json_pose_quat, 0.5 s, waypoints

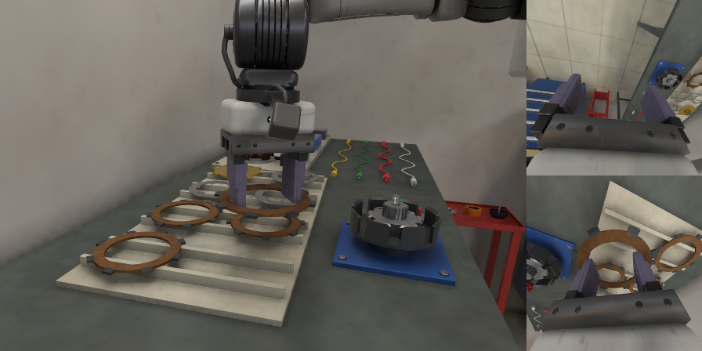R 450 -524 114, 1 -1 -100, 58 -82 1, 55. L 446 -51 342, 0 0 -100, 0 -100 0, 94. Base. Camera 851 -408 249, -92 -27 -27, -29 96 2
{"right": {"position": [0.450, -0.524, 0.114], "rotation": [0.004, 0.953, 0.302, 0.002], "gripper": 0.055}, "left": {"position": [0.446, -0.051, 0.342], "rotation": [0.000, 1.000, 0.001, 0.000], "gripper": 0.094}, "base": [0.000, 0.000, 0.000]}

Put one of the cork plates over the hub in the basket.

{"right": {"position": [0.372, -0.431, 0.121], "rotation": [-0.002, 0.957, 0.291, -0.001], "gripper": 0.059}, "left": {"position": [0.446, -0.050, 0.341]}}
